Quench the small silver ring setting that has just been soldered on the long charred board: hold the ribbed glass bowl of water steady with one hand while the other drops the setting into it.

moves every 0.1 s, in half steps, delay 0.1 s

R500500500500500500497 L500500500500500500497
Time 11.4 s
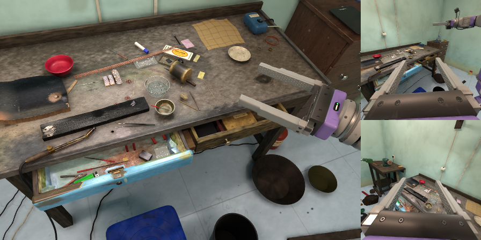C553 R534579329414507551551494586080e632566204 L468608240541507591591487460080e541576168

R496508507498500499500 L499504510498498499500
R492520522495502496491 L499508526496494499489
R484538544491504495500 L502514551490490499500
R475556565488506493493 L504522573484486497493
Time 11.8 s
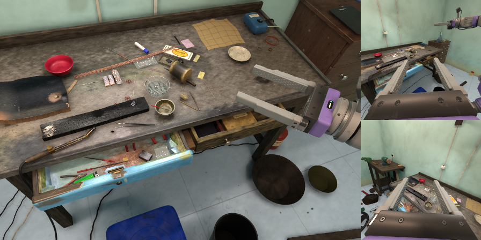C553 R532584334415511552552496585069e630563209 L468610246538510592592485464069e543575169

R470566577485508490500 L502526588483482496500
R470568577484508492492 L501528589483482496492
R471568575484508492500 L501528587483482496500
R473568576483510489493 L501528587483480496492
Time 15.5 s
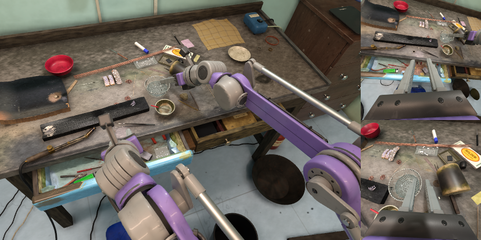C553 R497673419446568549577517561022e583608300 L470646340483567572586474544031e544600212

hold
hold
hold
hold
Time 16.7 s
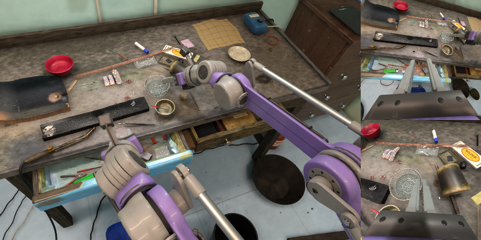C553 R497671418446568549577518561005e583608300 L470646340483567572586474544031e544600212

R498448496499490502500
R494436476497486503500
R487438456497482503500
R481460435497482503500
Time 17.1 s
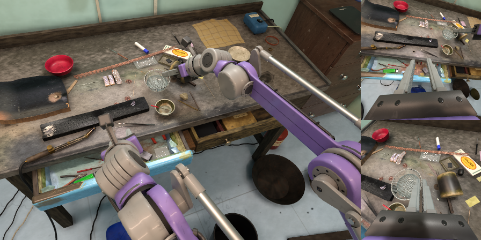C553 R496662416442569544572519567005e584605299 L470646340483567572586474544031e544600212

R478484420497482503500
R478496414499482502500
R476500413497482500500
R476500413496482502500
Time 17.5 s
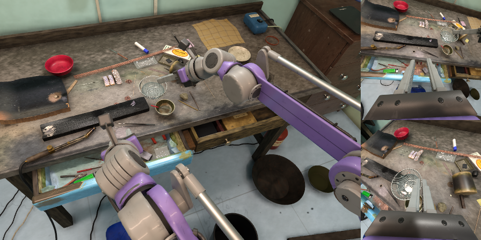C553 R492656400435568535562520576005e586593291 L470646340483567572586474544031e543600212

R478500414496482502500
R478500411496482502500
R476500413497484503500
R478500414497482503500
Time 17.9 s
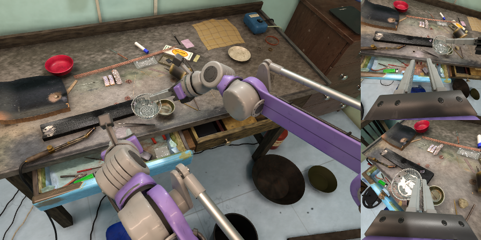C553 R486656378430568523550523584005e587583281 L470646340483567572586474544031e543600212

R480500415496482502500
R482500425496484502500
R484498438496488502500
R489498457499492502500
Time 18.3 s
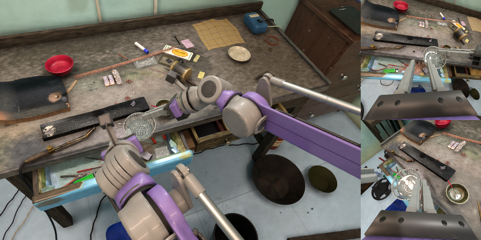C553 R482657361427567513539525589005e588579275 L470646340483567572586474544031e544600212

R495500475500494500500
R498500490
hold
R500500500499500502500
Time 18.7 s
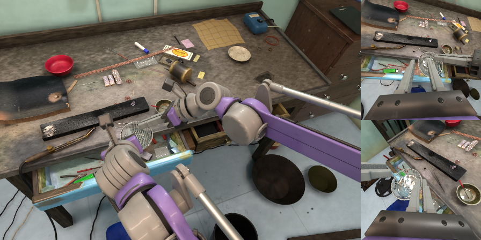C553 R481657356427567510536526590005e588578274 L470646340483567572586474544031e544600212

hold
hold
hold
hold
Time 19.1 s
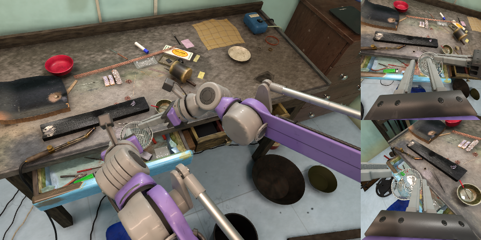C553 R481657356426567510535526590005e588578274 L470646340483567572586474544031e544600212

hold
hold
hold
hold
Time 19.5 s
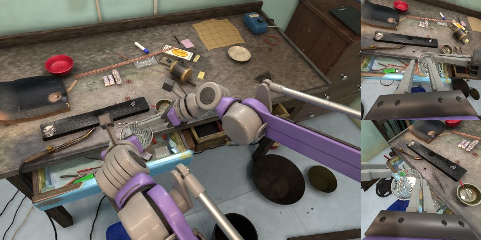C553 R481657356426567510535526590005e588578274 L470646340483567572586474544031e544600212

L498510506500500500494
L495522512500500500489
R500498500 L494536516
L496546515
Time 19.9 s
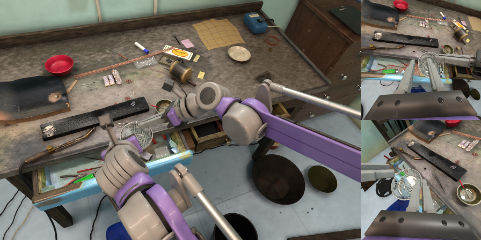C553 R481657356426567510535526590005e588578274 L470649341483567572586474544027e543603213

L498538509
L499524502
L500510500
hold
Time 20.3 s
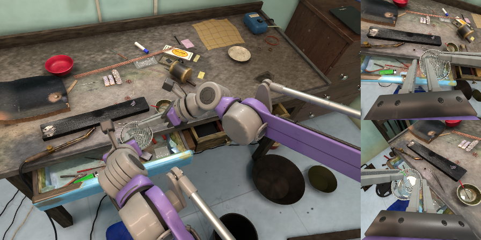C553 R481657356426567510535526590005e588578274 L469657343483567572586474544020e542607215

L500500500500500500480
hold
hold
hold
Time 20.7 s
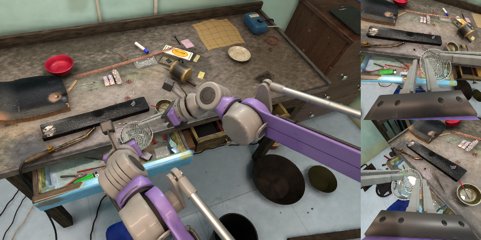C553 R481657356426567510535526590005e588578274 L469657343483567572586474544006e542607215

hold
hold
hold
hold
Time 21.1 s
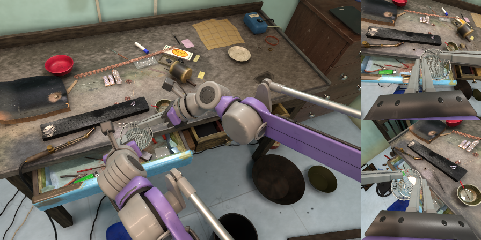C553 R481657356426567509535526590005e588578274 L469657343484567573586473543005e542607215

R501500498500502500515
hold
hold
hold
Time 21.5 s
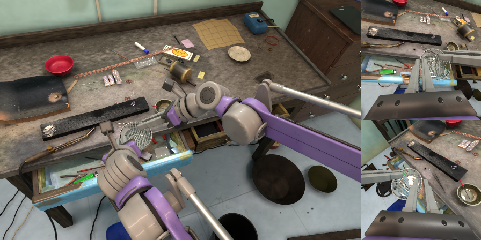C553 R481657356426567509535527590020e588578274 L469657343483567572586474544005e542607215

R502494501501500498500
R502484501503500497500
R498474512505504497507
R493466530508506494500
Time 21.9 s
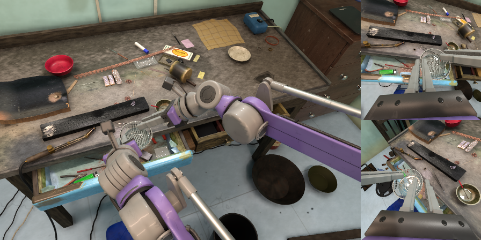C553 R481654356427568511536525590020e588577273 L469657343483567572586474544005e542607215

R486480551510506491513
R481514570512508489500
R477536580513508490503
R479542581513508490500
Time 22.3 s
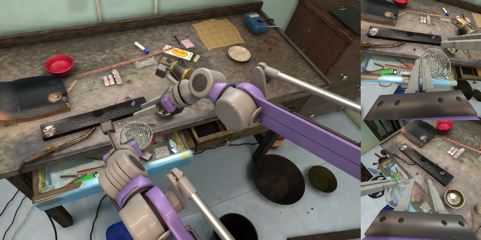C553 R478653369433572520542515589036e583585280 L469657343483567572586474544005e542607215

R480542580513508490500
R480542577513508490500
R485534565509508492500
R491522542507506495500
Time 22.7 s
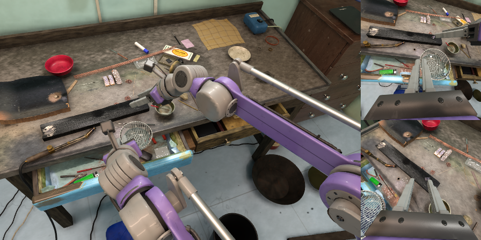C553 R473663386440574530548503588036e576600289 L469657343483567572586474544005e542607215

R495510522
R496502507
R500502503501500498500
hold
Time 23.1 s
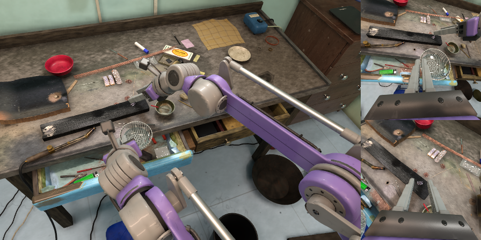C553 R472665390442574533549500587036e575603291 L469657343483567572586474544005e542607215

hold
R498498499
hold
R500500500
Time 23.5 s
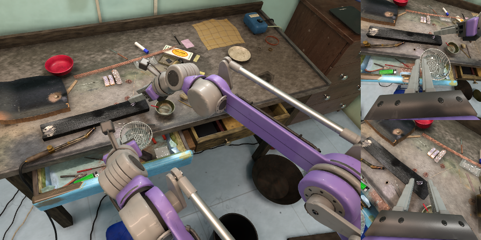C553 R472665390442575533549500587036e575604291 L469657343483567572586474544005e542607215

hold
R496506502500500500497
R486516507500500500497
R481528507
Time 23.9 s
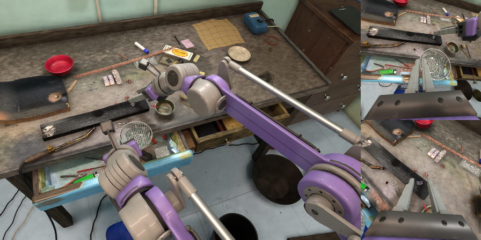C553 R471666391442575533549500587036e574606292 L469657343483567572586474544005e542607215

R484540507
R491538505
R496526502
R500514500
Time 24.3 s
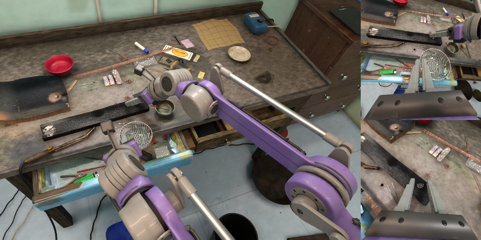C553 R468673392442575533549500587033e572611294 L469657343483567572586474544005e542607215

hold
hold
R500502500500500500497
hold
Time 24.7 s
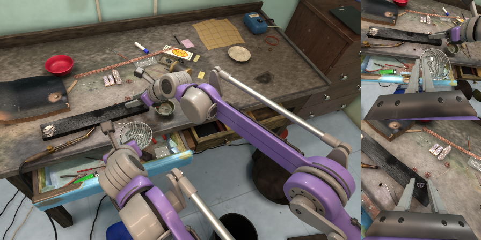C553 R468674392442574533549500587033e572612294 L469657343483567572586474544005e542607215

hold
R500502500500500500497
hold
R502502501500500500497
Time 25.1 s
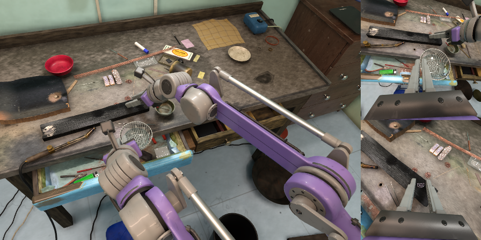C553 R468674392442574533549500587027e572611294 L469657343483567572586474544005e542607215

hold
R502502501498500499497
hold
R500502500500500500497
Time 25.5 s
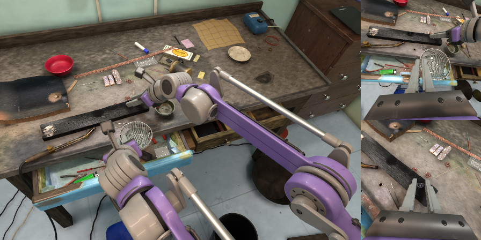C553 R468674392442574533549500587022e572612294 L469657343483567572586474544005e542607215

hold
hold
hold
hold
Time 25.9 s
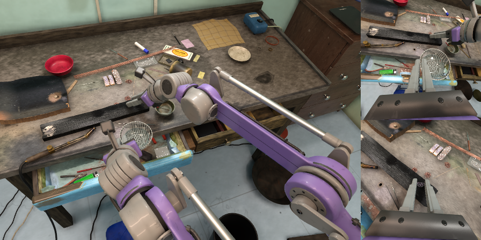C553 R468674392441574533549500587021e572611294 L469657343483567572586474544005e542607215

R500490500
R501476496500498497500
R507454480500496497500
R510436459500496500500
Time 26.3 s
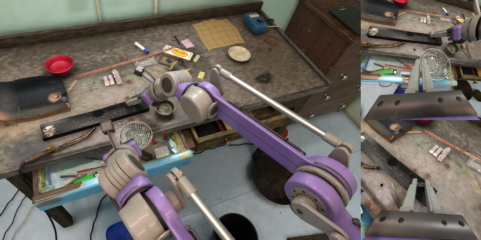C553 R468671391442575532549500587021e573608292 L469657343483567572586474544005e542607215

R514430446500496500500
R515432442498494499500
R516438438498494499500
R518446432498494499500
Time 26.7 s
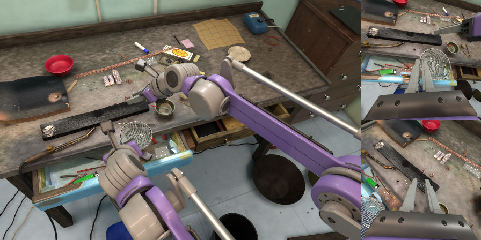C553 R472656379441575530545500589021e578591283 L469657343483567572586474544005e542607215

R521460421498494499500
R521474416500494497500
R522490414500494497500
R522502414498496499500
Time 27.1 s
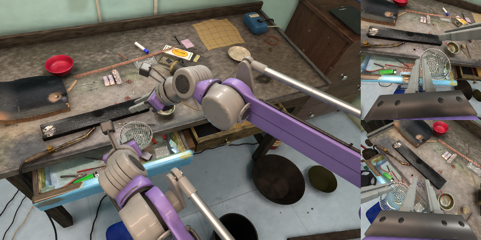C553 R476648362441576527541499591021e586578271 L469657343483567572586474544005e542607215

R519518430498496499500
R513528451498496499500
R506528474498496499500
R502522491
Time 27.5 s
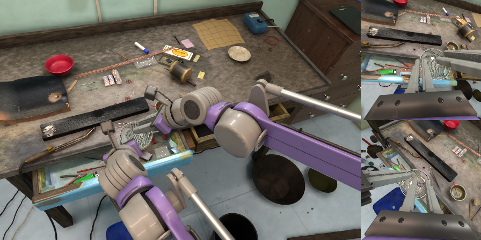C553 R480652348440576525539500592021e589573265 L469657343483567572586474544005e542607215

R501512498
R500504500
hold
R500500500
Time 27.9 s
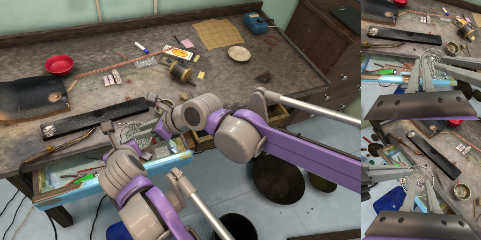C553 R480655348440577525538500593021e589573265 L469657343483567572586474544005e542607215

R500500500500500500508
hold
hold
hold
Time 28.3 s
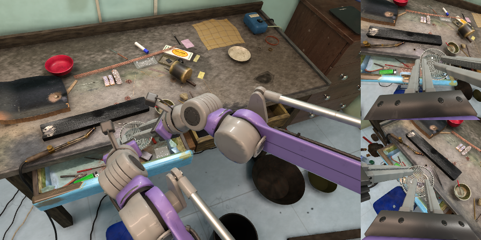C553 R480655348441577524538500593028e589573265 L469657343483567572586474544005e542607215

hold
hold
R500488500497500503500
R500476503494500508495
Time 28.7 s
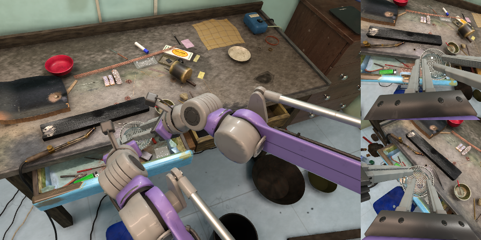C553 R480655348441577524538500593029e589573265 L469657343483567572586474544005e542607215

R501472514490500509500
R503474528487500513492
R502490538486500514500
R502510538486500514500
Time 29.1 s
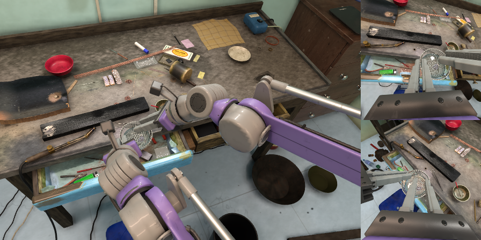C553 R480649351435574519538509592021e590574267 L469657343483567572586474544005e542607215

R501528524486500514500
R501538508487500513500
R500532500491500508500
R498520499495500506500
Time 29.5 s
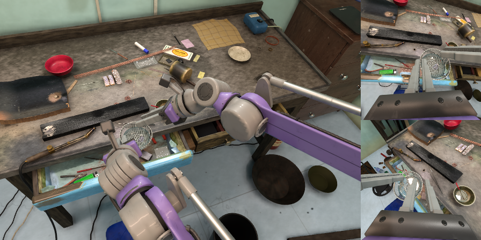C553 R480655356428568511536524590021e587578274 L469657343483567572586474544005e542607215

R500510500497500503500
hold
hold
R500500500500500500480
